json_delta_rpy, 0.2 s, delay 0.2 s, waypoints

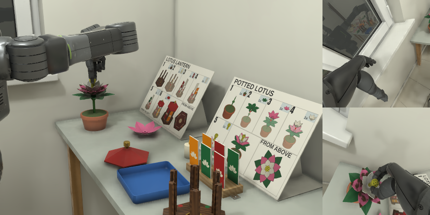R 636 -272 215, 0 0 -100, 99 12 0, 20, tips 16 30 124, 24 65 125, 6 65 125, -9 40 58, -21 40 53. L 411 237 356, 0 0 -100, -100 0 0, 96, tips 15 12 123, 21 -106 124, 4 -106 125, -13 -107 122, -28 -104 102. Camera -967 -557 591, 95 0 -30, 0 -100 0

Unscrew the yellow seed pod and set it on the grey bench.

{"right": {"position": {"x": 0.3, "y": 0.2, "z": -0.3}, "rotation": {"roll": 0.2, "pitch": 0.1, "yaw": -8.4}, "thumb": {"thumb_x": 0.0, "thumb_y": -1.1, "thumb_z": 0.0}, "index": {"index_x": 0.0, "index_y": 1.0, "index_z": 0.0}, "middle": {"middle_x": 0.0, "middle_y": 1.0, "middle_z": 0.1}, "ring": {"ring_x": 0.0, "ring_y": 0.5, "ring_z": 1.5}, "little": {"little_x": 0.4, "little_y": -0.2, "little_z": 0.4}}, "left": {"position": {"x": -0.2, "y": 0.2, "z": 0.3}, "rotation": {"roll": -0.1, "pitch": 0.0, "yaw": 0.3}}}
